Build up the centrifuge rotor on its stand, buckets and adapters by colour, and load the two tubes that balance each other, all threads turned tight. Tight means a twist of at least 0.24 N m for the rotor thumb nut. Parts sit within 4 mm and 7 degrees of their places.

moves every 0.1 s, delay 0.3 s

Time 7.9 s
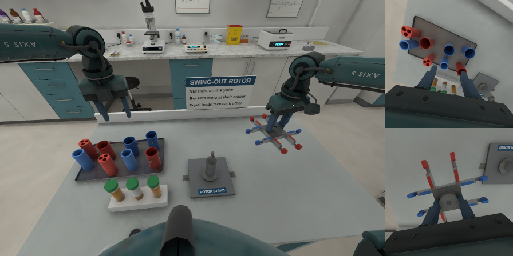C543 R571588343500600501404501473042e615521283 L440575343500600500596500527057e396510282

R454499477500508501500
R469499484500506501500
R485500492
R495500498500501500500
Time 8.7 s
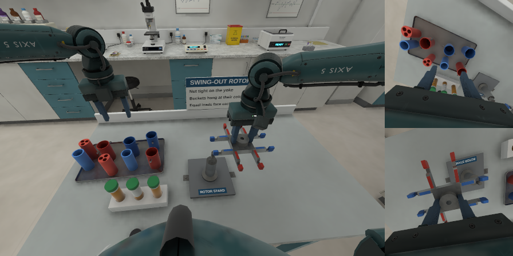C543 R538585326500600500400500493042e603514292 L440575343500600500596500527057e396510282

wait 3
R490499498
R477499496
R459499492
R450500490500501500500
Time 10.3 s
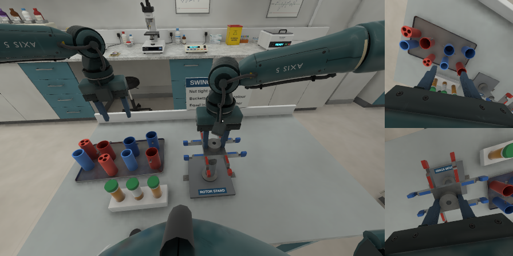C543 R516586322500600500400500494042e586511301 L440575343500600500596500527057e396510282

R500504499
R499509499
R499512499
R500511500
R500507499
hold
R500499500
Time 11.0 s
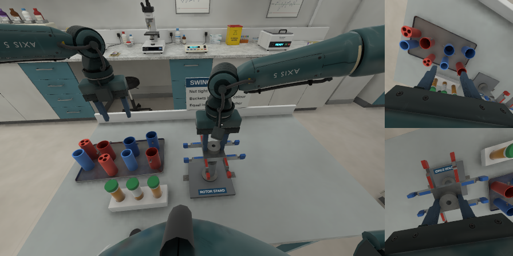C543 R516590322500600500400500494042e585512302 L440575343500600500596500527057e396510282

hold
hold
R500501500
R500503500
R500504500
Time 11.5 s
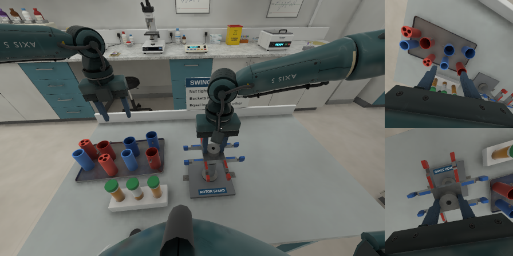C543 R516592322500600500400500494042e585513303 L440575343500600500596500527057e396510282

R500504500
R500504500
R500505500
R500505500
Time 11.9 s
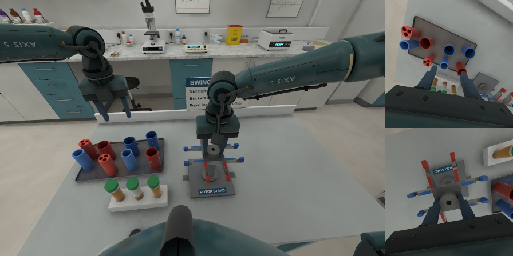C543 R516594322500600500400500494042e585514303 L440575343500600500596500527057e396510282

R500505499
R500504499
R500505500
R500504500
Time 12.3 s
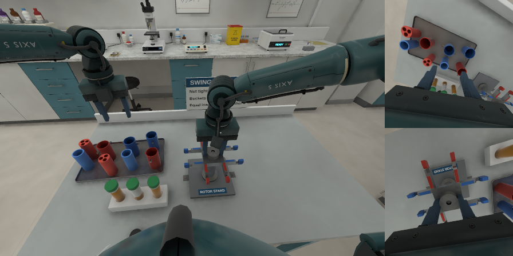C543 R516596322500600500400500494042e585515304 L440575343500600500596500527057e396510282

R500504500
R500504500
R500505500
R500504500
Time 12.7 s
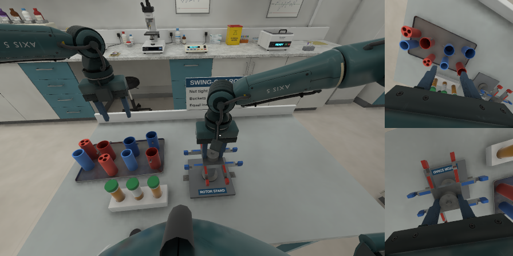C543 R516598322500600500400500494042e585516304 L440575343500600500596500527057e396510282

R500499500
hold
hold
hold
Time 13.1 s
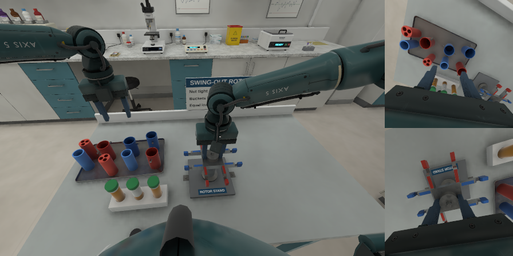C542 R516600322500600501400500494042e584517305 L440575343500600500596500527057e395510283

hold
hold
R500500500500500500516
hold
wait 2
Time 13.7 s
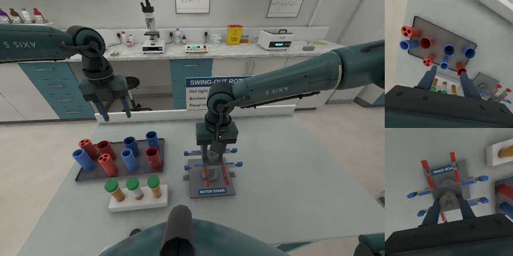C543 R516600322500600500400500494042e584517304 L440575343500600500596500527057e396510282

hold
R500492499
R500481499500500500494
R494470495500495500500
R485465488500487500500
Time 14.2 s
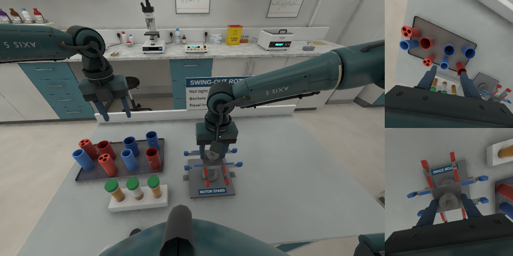C543 R516600322500600500400500494058e584517304 L440575343500600500596500527057e396510282

R471472476500475500500
R460486465500464500500
R452497458499457499500
R449502457499455499500e449500511
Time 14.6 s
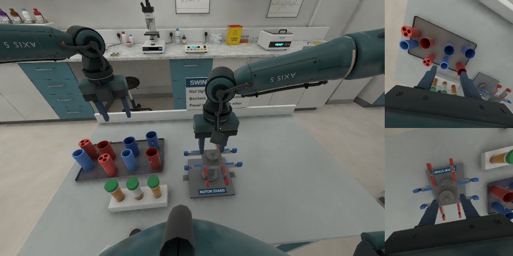C543 R514591321500600500401500489052e584512303 L440575343500600500596500527057e395510282

R449511457500455500500e444504509
R449521456500454501500
R449531456499455501500
R450538458499456501500
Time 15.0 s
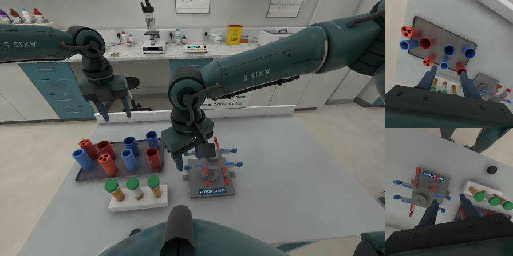C543 R495585304501600500424501434052e567511307 L440575343500600500596500527057e396510282

R453542460500458501500
R457542464500462501500
R468542474500472501500
R484540487500485500500
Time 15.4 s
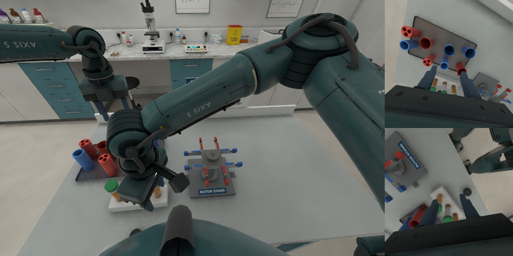C543 R473597285501600499481500402052e541519309 L440575343500600500596500527057e396510282

R494533496
R499523500500499501500
R500512501500500501500e500511501
hold
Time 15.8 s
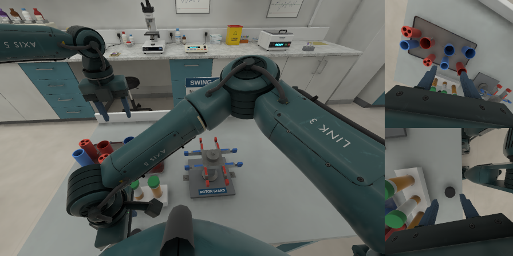C543 R460614274501600500522500403052e523531305 L440575343500600500596500527057e396510282

hold
hold
hold
R499507499e499512500
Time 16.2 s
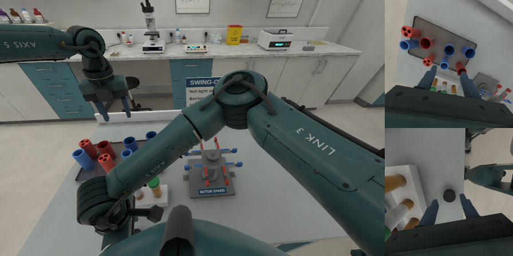C543 R460621273500600500524500403052e521536305 L440575343500600500596500527057e396510282

R498514498e500523502
R499518498e502528501
R500518500e504526501
R500515500e504524500
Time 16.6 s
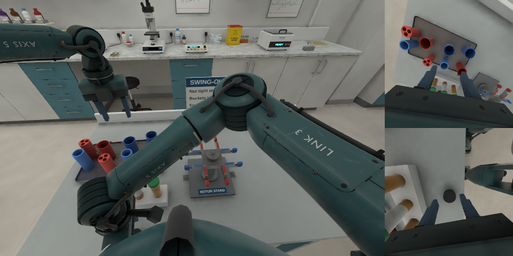C543 R459622273500600500523500403052e521536305 L440575343500600500596500527057e396510282

R500510500e504518500
hold
hold
hold
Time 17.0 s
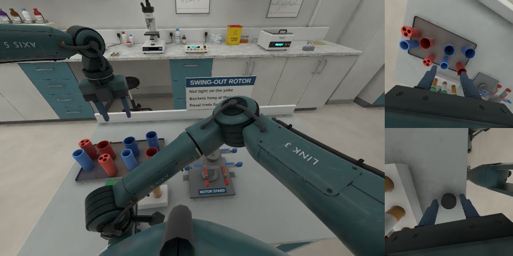C543 R459629273500600499523499403052e523548305 L440576343500600500596500527057e396511282

R500500500500500500478
hold
hold
hold
hold
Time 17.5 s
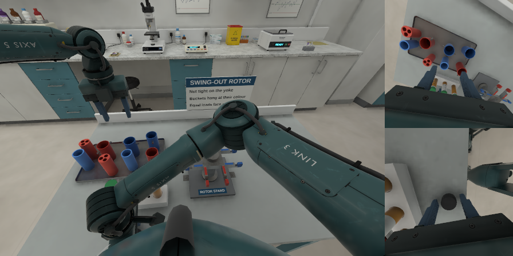C543 R459630273500600500523500403048e523550305 L440576343500600500596500527057e396510282

hold
R501494501500499500500
R502483502500498500500
R509469508500490500500
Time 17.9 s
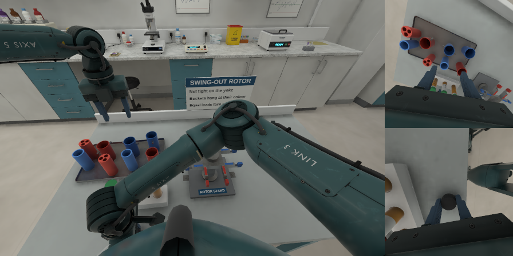C543 R459630273500600500523500403033e523550305 L440576343500600500596500527057e396510282

R521456517500477500500
R532447528500465500500
R539445534500457500500
R543447536500453499500
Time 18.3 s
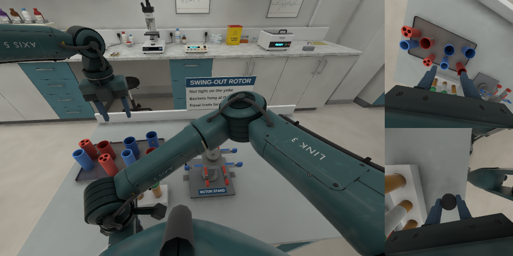C543 R462621275500600500533500406033e526546307 L440576343500600500596500527057e396510282

R544450537500452499500
R544460538500451499500
R544478537499452499500
R544491537499452499500
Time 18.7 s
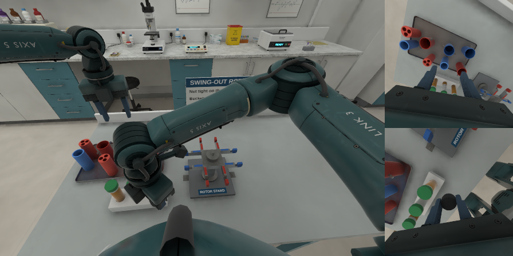C543 R478598289500600500582500443033e546532312 L440576343500600500596500527057e396510282

R544498537500452500500
R543500537501451500500
R543500537500451500500
R537500533500457500500
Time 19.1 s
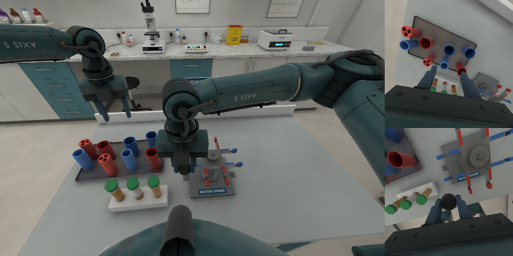C543 R496589305500600499600500508033e569529312 L440576343500600500596500527057e395510282

R529500525500467500500
R518500515501479499500e513498494
R507500507
R501500502
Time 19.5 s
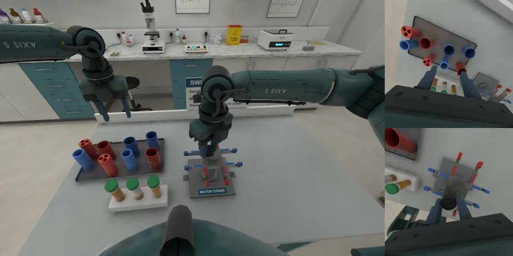C543 R513590319499600499575501566033e587533307 L440576343500600500596500527057e395510282

R499500500500500500500
hold
hold
hold
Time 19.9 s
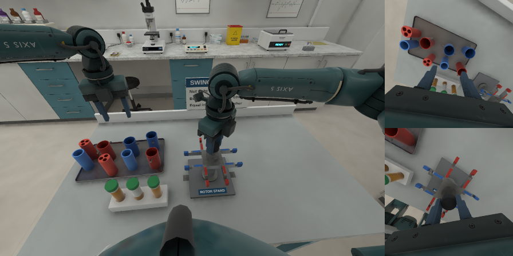C543 R516590322500600500566500575033e590533306 L440575343500600500596500527057e395510282

R500500500
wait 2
R500501500
R500502499
R500504499
R500505500
R500506500
R500506500
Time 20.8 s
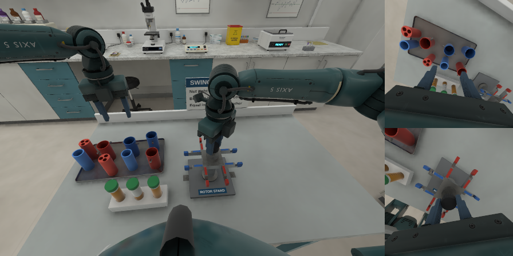C543 R516590322500600500566500575033e590533306 L440575343500600500596500527057e396510282

R500506500
R500506500
R500505500
R500503500
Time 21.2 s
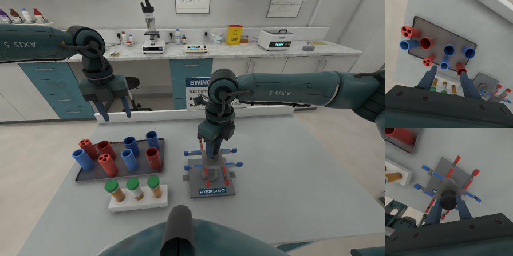C543 R516593322500600500566500575033e590534306 L440575343500600500596500527057e396510282

R500500500
hold
hold
hold
hold
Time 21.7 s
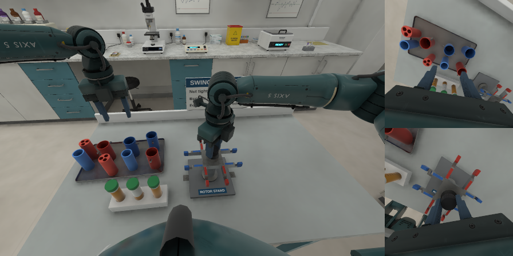C543 R516594322500600500566500575033e590535306 L440575343500600500596500527057e396510282

hold
R500500500500504500500
R500500500500523500500
R500500500500544500500
R500500500500556500500
R500500500500558500500
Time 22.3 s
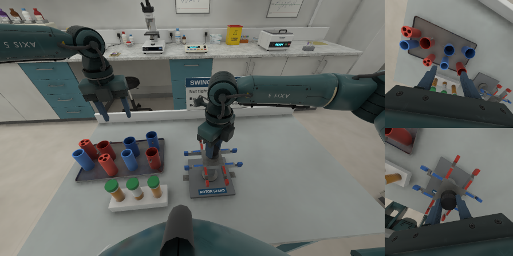C543 R516594322500600500568500574033e590535306 L440575343500600500596500527057e396510282

R500500500500558500500e499497500
R500500500500558500500
R500500500500558500500
R500500500500559500500e499496500
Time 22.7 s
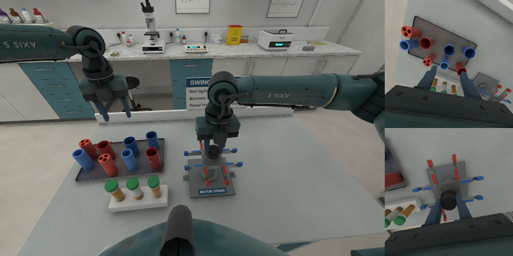C543 R516594322500600500600500501033e590535306 L440575343500600500596500527057e396510282

R500500500500558500500
R500500500500558500500
R500500500500558500500
R500500500500559500500
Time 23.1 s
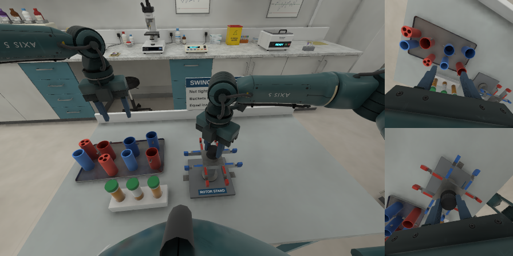C543 R516594322500600500575500434033e590534306 L440576343500600500596500527057e396510282

R500500500500559500500e501495499
R500500500500559500500
R500500500500558500500
R500500500500558500500
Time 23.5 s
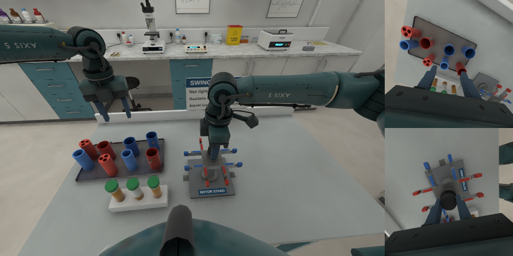C543 R516594322500600500490500400033e590533306 L440576343500600500596500527057e396511282

R500500500500558500500
R500500500500559500500e498495500
R500500500500559500500
R500500500500559500500
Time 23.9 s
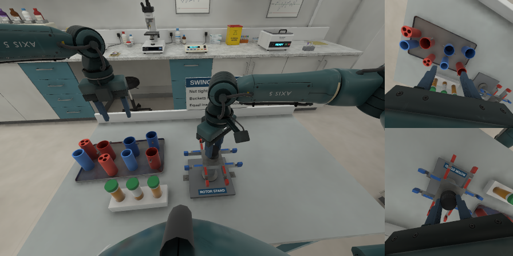C543 R516594322500600500420500440033e590531306 L440575343500600500596500527057e396510282

R500500500500559500500
R500500500500558500500e498495500
R500500500500558500500
R500500500499558500500
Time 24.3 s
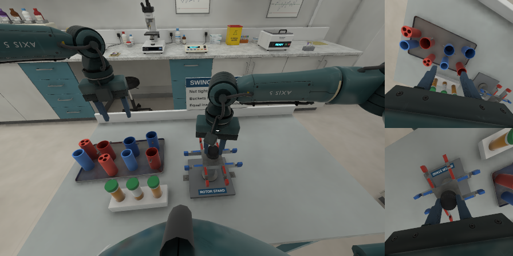C543 R516594322500600500401500510033e590530305 L440575343500600500596500527057e396510282

R500500500499558500500
R500500500500555500500e500494499
R500500500500535500500
R500500500500514500500
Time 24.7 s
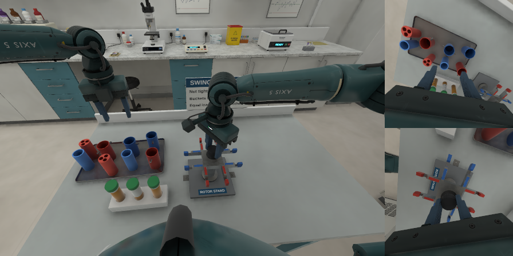C543 R516594322500600500450500587033e589529305 L440576343500600500596500527057e396510282

hold
hold
R500500500500475500510
R500500500500451500500
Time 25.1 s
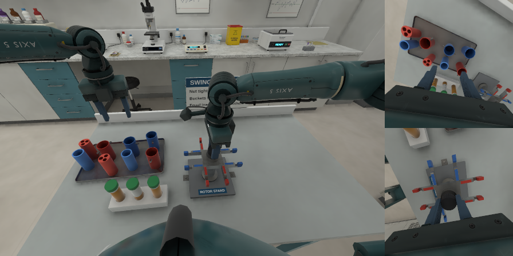C543 R516594322500600500490500599033e589527305 L440575343500600500596500527057e396510282

R500500500500439500500
R499500500500439500500
R500500500500438500500e501502500
R500500500500438500500
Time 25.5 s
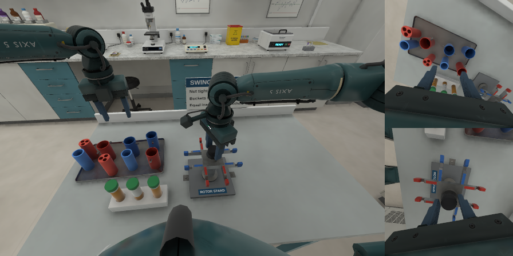C543 R516594322500600500448500585043e589528305 L440575343500600500596500527057e396510282

R500500500500438500500
R500500500500438500500
R500500500500438501500e500502500
R500500500500438501500
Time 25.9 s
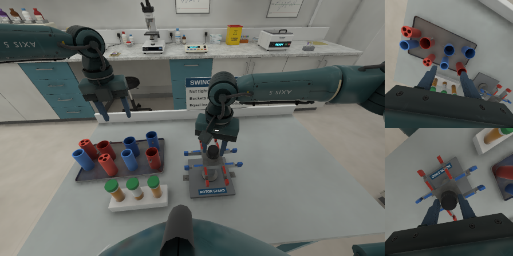C543 R516594322500600500401500513043e589529305 L440575343500600500596500527057e396510282

R500500500500438500500
R500500500500439500500
R500500500500438500500
R500500500500437500500e501501500
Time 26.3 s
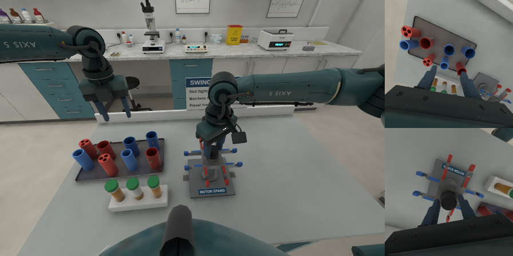C543 R516594322500600500428499431043e590531306 L440575343500600500596500527057e396510282

R500500500500438501500
R500500500500439501500
R500501500500439500500
R500500500501438500500e500500500
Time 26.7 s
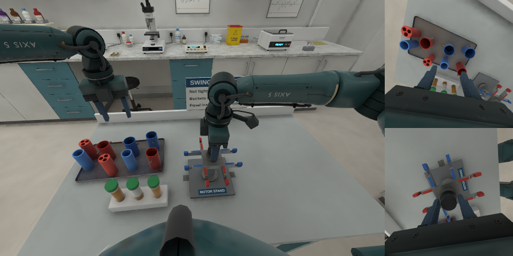C543 R516594322500600499497499400043e590533306 L440576343500600500596500527057e396510282

R500500500500437500500
R501500500500438500500
R500500500500438500500
R500500500500438500500
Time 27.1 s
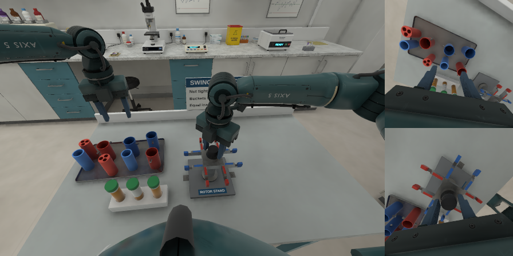C543 R516594322500600500582500443043e590534306 L440576343500600500596500527057e396510282

R500500500500438500500e500499500
R500500500500439500500
R500500500500438500500
R500500500500442500487
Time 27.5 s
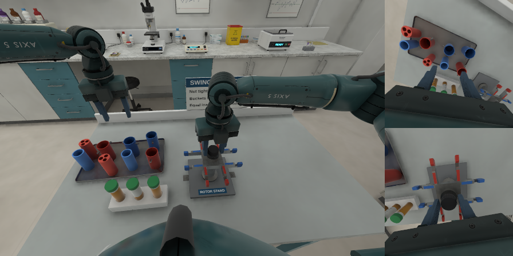C543 R516594322500600500596500529043e590535306 L440575343500600500596500527057e396510282

R500500500500464500500
R500500500500491500500
R500500500500523500500
R500500500500548500500e499496500
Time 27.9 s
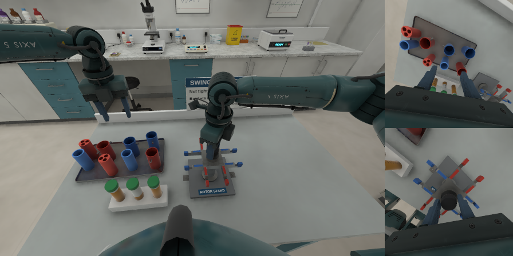C543 R516594322500600500544500590036e590536306 L440576343500600500596500527057e396510282

R500500500500560500500
R500500500500562500500
R500500500500562500500
R500500500500563500500
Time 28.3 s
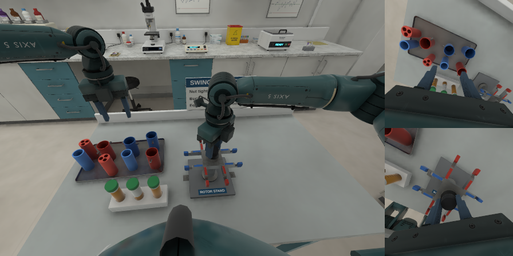C543 R516594322500600500568500573033e590535306 L440576343500600500596500527057e396510282

R500500500500562500500e499497500
R500500500500562500500
R500500500500563500500
R500500500500562500500e499497500
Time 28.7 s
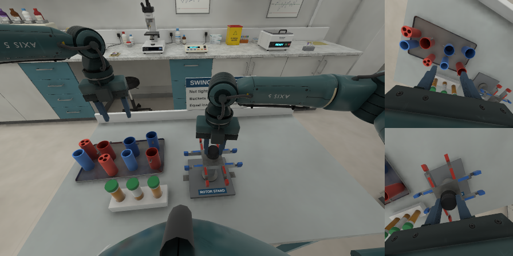C543 R516594322500600500600500493033e590535306 L440576343500600500596500527057e396510282

R500500500499562500500
R500500500499562500500
R500500500500562500500e501495499
R500500500500562500500
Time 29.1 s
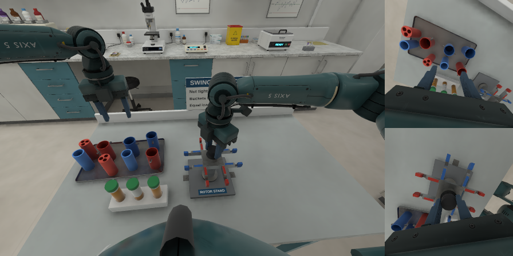C543 R516594322500600500548500412033e590534306 L440576343500600500596500527057e396510282

R500500500500562500500
R500500500500562500500
R500500500499563500500
R500500500499563500500e498493500
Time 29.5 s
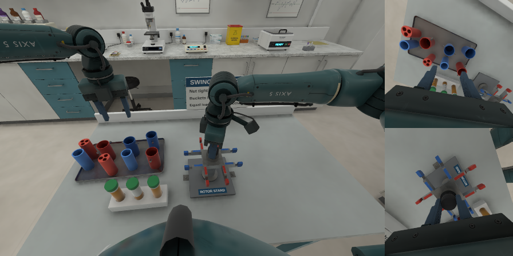C543 R516594322500600500473500404033e590532306 L440575343500600500596500527057e396510282

R500500500500562500500
R500500500500562500500
R500500500500563500500
R500500500500563500500
